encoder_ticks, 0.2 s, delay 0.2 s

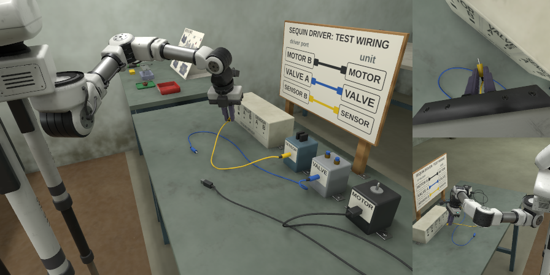R joints -57 108 89 113 89 83 78, 741 26 83, 23 15 -96, 70 -71 6, 11. Torso joints 586. Base. Camera 312 -751 484, 35 81 -48, 90 -42 -6
1401,3274,3065,3330,3063,2998,2937,11,586,0,0,2048

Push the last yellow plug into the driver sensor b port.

1461,3264,3038,3400,3087,2947,3130,0,586,0,0,2048
